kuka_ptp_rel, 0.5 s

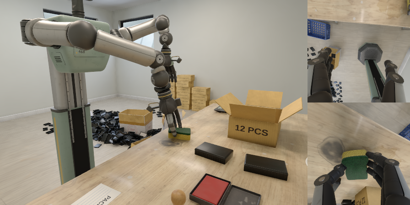R joints 85 5 -107 67 -58 -6 36, 633 42 38, 22 15 -96, -46 89 3, 46, tips 0 -37 145, 23 26 147, 0 26 147, -23 26 147. L joints 129 55 -126 127 -75 16 -113, 428 287 217, 0 0 -100, 0 -100 0, 126, tips 0 76 145, 23 -74 147, 0 -74 147, -23 -74 147. Torso joints 828. Camera 1036 -654 340, -58 78 -22, 81 59 -1

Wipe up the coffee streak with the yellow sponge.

R: PTP_REL {A1 1.86, A2 12.23, A3 2.86, A4 7.73, A5 -3.34, A6 -2.38, A7 5.47}
R: GRIP(30.5)
L: PTP_REL {A1 0.02, A2 0.14, A3 -0.06, A4 -0.02, A5 -0.03, A6 -0.03, A7 -0.13}
